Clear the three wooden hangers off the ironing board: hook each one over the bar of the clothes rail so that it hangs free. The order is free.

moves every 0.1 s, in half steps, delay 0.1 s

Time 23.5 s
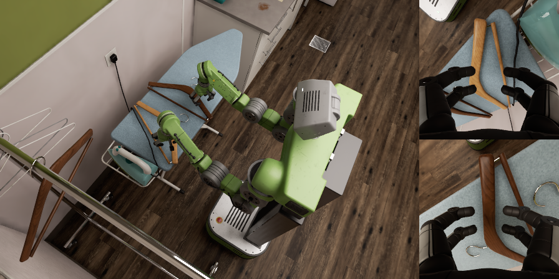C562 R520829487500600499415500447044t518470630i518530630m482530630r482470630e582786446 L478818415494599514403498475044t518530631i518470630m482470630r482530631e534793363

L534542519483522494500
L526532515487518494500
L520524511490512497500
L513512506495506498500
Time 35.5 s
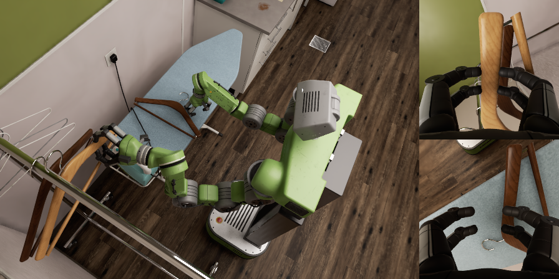C562 R516826470499600500415499447043t518470630i518529630m482529630r482471630e582788438 L431703352405512529497588453025t519521629i518481629m482481629r482522629e503771335

R580480580 L491512478
R582482579 L492514481
R582482579 L493516483
R578480576 L493520483
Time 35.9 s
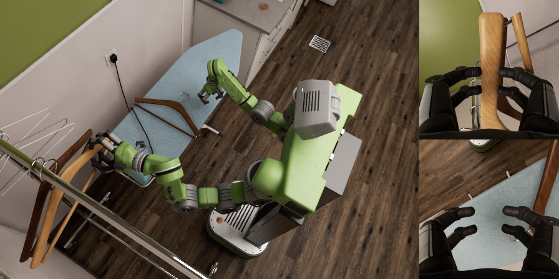C562 R533822488499600500415499447043t518470630i518529630m482530631r482470631e591784442 L428706348405512529497588453025t519521629i518481629m482481629r482522629e503773331

R575482573 L497522486
R568484567 L498522490
R560486558 L500522496
R549488547 L501520497
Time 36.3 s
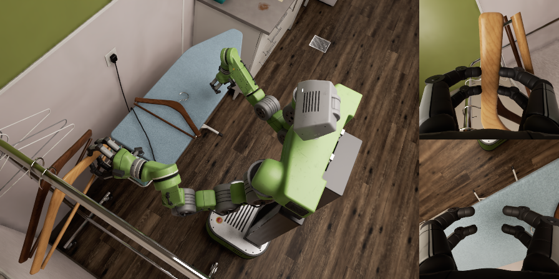C562 R548818503499600500415499447043t518470630i518529630m482530631r482470631e596781447 L427712345405512529497588453025t519521629i518481629m482481629r482522629e501779328

R534492531e504492509 L504514498e472520496
R516496513 Lt500485491i501523487m501524486
hold
R502498499
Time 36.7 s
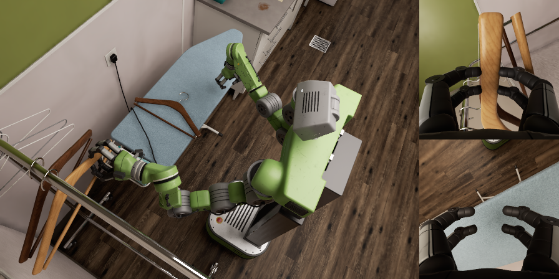C562 R554817509499600500415500447043t518470630i518529630m482530631r482470631e598779450 L427714345405512529496588453025t519521629i518481629m482481629r482522629e497783328

hold
Lt499492496i500513495m500513494r500485493
Lt499500500i500501500m500501500r500499500
L504500498t500501500i500499500m500499500r500501500
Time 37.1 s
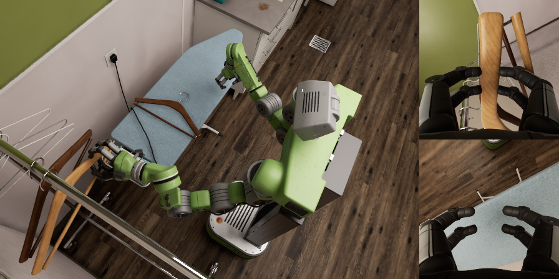C562 R554817509500600500415500447043t518470630i518529630m482530631r482470631e598779450 L427714345405512529497588453025t519522629i518481629m482481629r482522629e497783328

L506498498t500502500m500499500r500501500
L518498497t500502500i500498500m500498500r500501500
L538498493500502500500t500503500i500498500m500498500r500502500
L556506499495506498500t500506501i500492501m500492500r500506500
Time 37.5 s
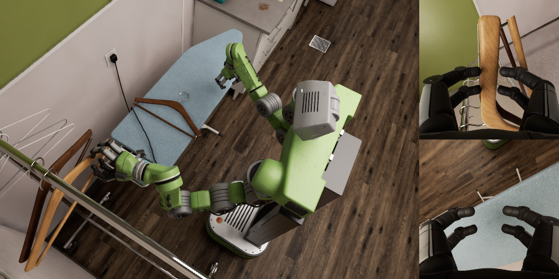C562 R554817509500600500415500447043t518470630i518529630m482530631r482470631e598779450 L429714345405512530497588453029t519524629i518479629m482479630r482523630e497783327

L564522515487512494500i500492501
L561542538482518492500m500494501
L553556556477522490500m500497501r500502501
L546564566474526489500i500498500
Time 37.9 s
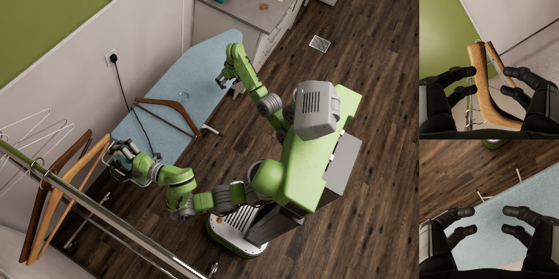C562 R554817508500600500415500447043t518470630i518529630m482530631r482470631e598779450 L442721350409519537495583444042t519529630i518472630m482472630r482529630e500785326

L543566569472526490500t499500500m500499500
L542568567472526490500r500501500
Re496512506 L542566567473526487500
L542564567473526487500
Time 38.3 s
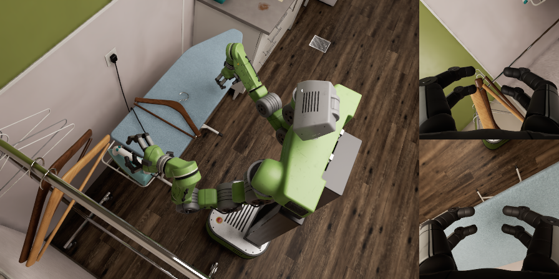C562 R554817509500600500415500447043t518470630i518529630m482530631r482470631e598779450 L451737365420535548488570430044t518530630i518470630m482470630r482530631e505791334

L542566567474526489500
L542568567474526489500
L542566567474526489500
L540566566474526489500
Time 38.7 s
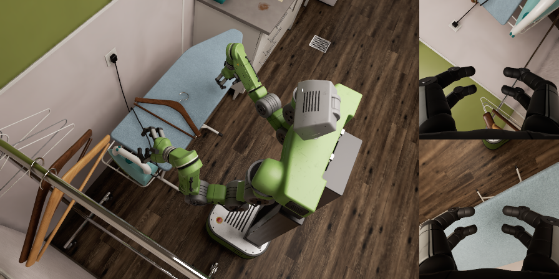C562 R554817509500600500415500447043t518470630i518529630m482530631r482470631e598780450 L461752381433551554479556420044t518530630i518470630m482470630r482530631e515795343

L540566568472526490500
L542566567472526490500
L542566567474526489500
L540566568474524489500
